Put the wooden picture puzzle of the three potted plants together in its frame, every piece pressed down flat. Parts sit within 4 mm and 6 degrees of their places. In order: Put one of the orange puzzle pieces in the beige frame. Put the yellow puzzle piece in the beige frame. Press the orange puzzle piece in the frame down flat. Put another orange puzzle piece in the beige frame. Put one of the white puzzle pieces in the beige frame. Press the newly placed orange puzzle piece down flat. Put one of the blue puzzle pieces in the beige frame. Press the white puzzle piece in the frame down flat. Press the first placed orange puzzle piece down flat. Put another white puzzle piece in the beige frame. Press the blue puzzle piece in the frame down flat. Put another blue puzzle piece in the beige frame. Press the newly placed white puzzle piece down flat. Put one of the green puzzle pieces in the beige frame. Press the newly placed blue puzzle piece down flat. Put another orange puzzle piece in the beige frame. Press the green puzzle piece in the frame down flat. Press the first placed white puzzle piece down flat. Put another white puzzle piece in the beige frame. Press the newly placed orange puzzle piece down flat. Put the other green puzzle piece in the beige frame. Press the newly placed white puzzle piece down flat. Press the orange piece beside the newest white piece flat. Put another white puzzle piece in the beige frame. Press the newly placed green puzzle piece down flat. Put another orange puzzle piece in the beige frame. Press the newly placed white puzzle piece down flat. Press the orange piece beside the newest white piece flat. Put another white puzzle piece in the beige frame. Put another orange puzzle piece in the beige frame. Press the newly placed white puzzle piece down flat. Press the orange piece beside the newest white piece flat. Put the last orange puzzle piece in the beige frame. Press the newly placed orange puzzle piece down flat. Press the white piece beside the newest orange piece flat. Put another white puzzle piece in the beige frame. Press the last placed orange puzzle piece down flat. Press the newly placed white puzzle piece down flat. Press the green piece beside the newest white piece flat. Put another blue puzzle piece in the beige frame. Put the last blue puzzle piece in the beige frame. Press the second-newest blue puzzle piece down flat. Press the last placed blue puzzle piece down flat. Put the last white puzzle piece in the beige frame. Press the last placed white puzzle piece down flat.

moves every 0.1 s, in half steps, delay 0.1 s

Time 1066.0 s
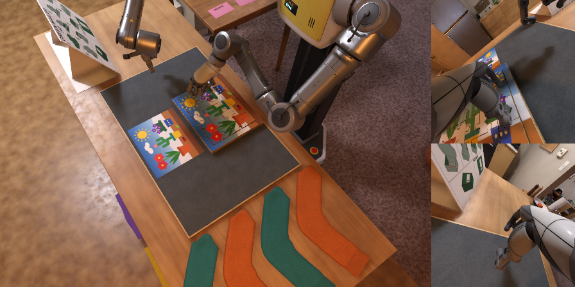C561 R431743481500600500475500597030t515519622i516582623m507547580r489543571e450651529 L484754456500600500581500559030t514481623i516418624m507453580r489456571e560727405

L510478484500498500500
L521480465
L533480436500498500500e532496448
R504498498 L546480410500496500500e549494428
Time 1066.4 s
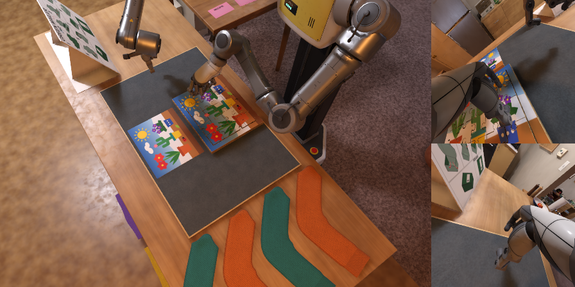C561 R431743481500600500475500597030t515519622i516582623m507547580r489543571e450651529 L486751453500600500580500560030t514481623i516417624m507453580r489456571e561727403

L554476390500494500500e563490417
L559472381500494500500e573488414
L562470377499494498500i500501500e579480413
L563470376499494498500e585474415
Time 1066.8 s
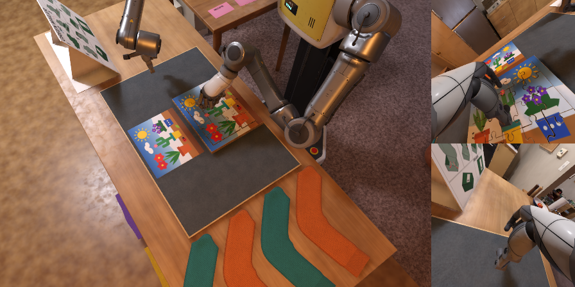C561 R431743481500600500475500597030t515519622i516582623m507547580r489543571e450651529 L496746432499600500578501562030t514481623i516417624m507453580r489456571e574725387

L563470376499494498500e591468418
L562470375e596462423
L561468376500494500500e600454427
L562468377500494500500e604448435
